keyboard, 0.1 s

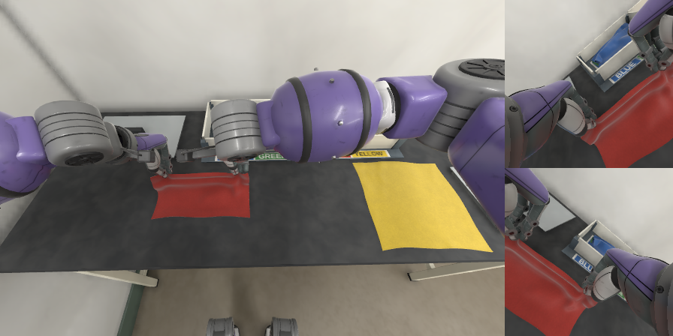R -44 389 274, 2 100 -10, -12 10 99, 0, tips 14 43 123, 21 50 125, 2 48 124, -12 47 122. L -214 390 270, -1 99 -10, -8 -10 -99, 0, tips 16 -39 123, 22 -50 125, 7 -47 124, -13 -47 121. Base. Head 0 54. Camera 471, 0 81 58, 100 0 0

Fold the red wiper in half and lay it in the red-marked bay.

R> f4 w4 L> f5 w4 i1
